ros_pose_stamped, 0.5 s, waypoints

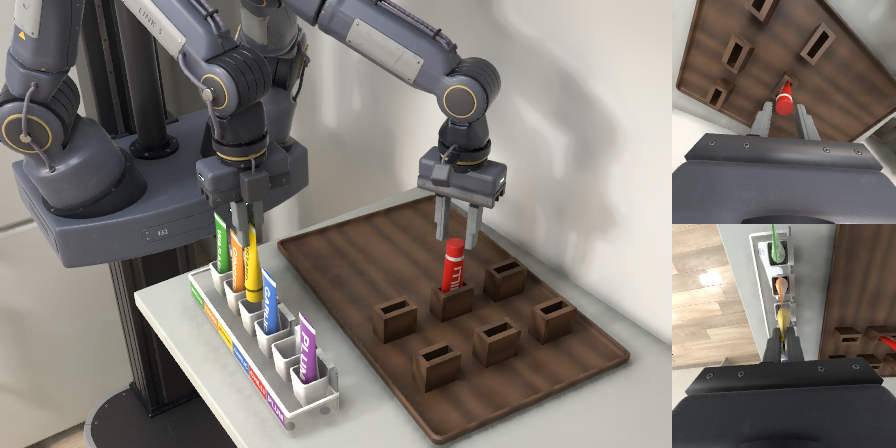R 411 -36 184, 0 0 -100, 6 100 0, 8. L 532 231 148, 0 0 -100, -91 -42 0, 34. Base. Camera 1215 -418 782, -70 45 -55, 55 83 -2
right_pose: {position: {x: 0.4111, y: -0.0356, z: 0.1840}, orientation: {x: 0.031, y: 1.000, z: 0.001, w: 0.001}}
right_gripper: {position: 0.0080}
left_pose: {position: {x: 0.5323, y: 0.2313, z: 0.1475}, orientation: {x: -0.843, y: 0.539, z: 0.002, w: 0.001}}
left_gripper: {position: 0.0335}
base: {forward: 0.0000, left: 0.0000, turn_left: 0.000}

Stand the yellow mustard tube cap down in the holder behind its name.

right_pose: {position: {x: 0.4115, y: -0.0353, z: 0.1321}, orientation: {x: 0.031, y: 1.000, z: 0.002, w: -0.001}}
right_gripper: {position: 0.0069}
left_pose: {position: {x: 0.5329, y: 0.2306, z: 0.1324}, orientation: {x: -0.843, y: 0.539, z: -0.001, w: -0.003}}
base: {forward: 0.0001, left: 0.0000, turn_left: 0.000}
